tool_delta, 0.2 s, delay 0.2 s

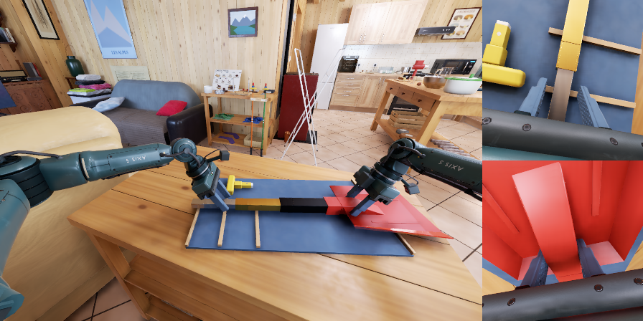R 343 400 405, -40 92 2, -4 0 -100, 42. L -51 392 420, 51 86 -1, -5 1 -100, 48. Base. Camera 435, 0 50 86, 100 0 0

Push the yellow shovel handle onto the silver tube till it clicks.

R500500501501499500490 L521458448500479500500 B500500500
